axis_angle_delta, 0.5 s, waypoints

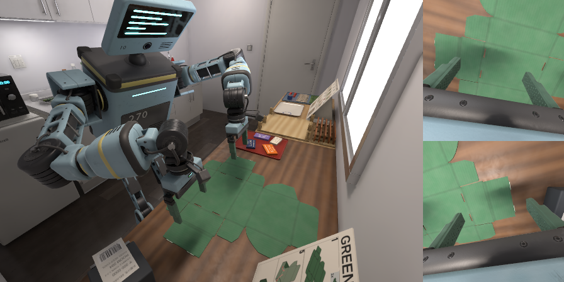R 596 -209 173, 13 9 -99, 14 -99 -7, 110. L 557 110 183, 16 6 -99, 17 -98 -3, 110. Base. Camera 879 -470 586, -55 68 -49, 78 63 0

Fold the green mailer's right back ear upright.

right position: 1.0 2.6 0.3; rotation: -0.73 -0.52 0.44 4.8
left position: 0.0 0.0 0.0
base: 0.0 0.0 0.0
